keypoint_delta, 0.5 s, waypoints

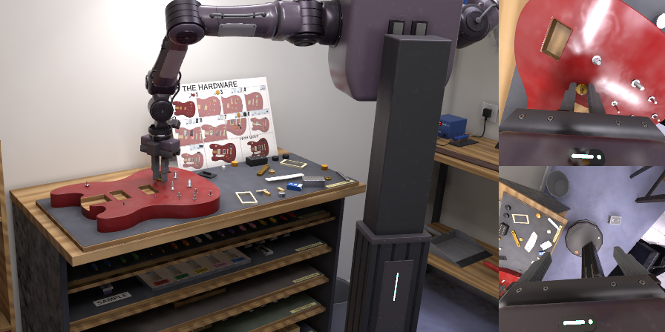R 508 275 1914, -1 100 0, 94 0 -33, 110. L -233 640 1731, 0 100 0, 87 0 -49, 19. Base. Camera 714, 2 32 95, 100 -5 0

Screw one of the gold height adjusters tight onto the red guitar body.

R500500500500500500500500500 L500499500492500477509500525 B500500500
